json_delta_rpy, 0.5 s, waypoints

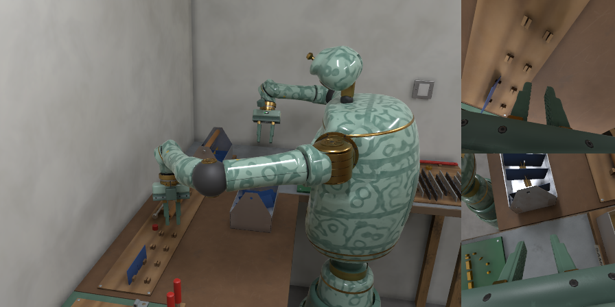R 403 -314 191, -9 47 -88, 99 17 -1, 38. L 523 258 96, -12 18 -98, -88 -48 2, 22. Base. Camera -59 1295 786, 33 -87 -37, -93 -36 1

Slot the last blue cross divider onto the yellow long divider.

{"right": {"position": {"x": 0.0, "y": 0.2, "z": 0.0}}, "left": {"position": {"x": 44.3, "y": 100.2, "z": -16.3}, "rotation": {"roll": -0.2, "pitch": -0.4, "yaw": -19.1}}, "base": {"forward": 0.1, "left": -0.1, "turn_left": 0.0}}
